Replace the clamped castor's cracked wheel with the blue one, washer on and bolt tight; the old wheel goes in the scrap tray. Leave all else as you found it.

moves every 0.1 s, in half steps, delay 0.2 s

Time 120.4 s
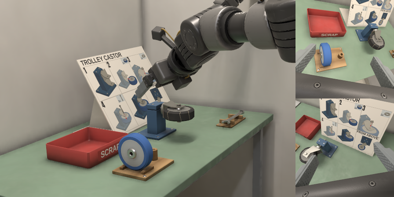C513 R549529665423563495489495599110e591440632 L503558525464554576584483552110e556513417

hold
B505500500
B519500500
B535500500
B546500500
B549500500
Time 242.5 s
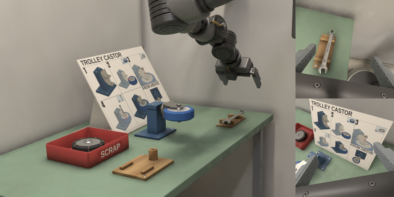C513 R527529676423563495489495599110e570439643 L579580632539571559583501444110e512513546

done
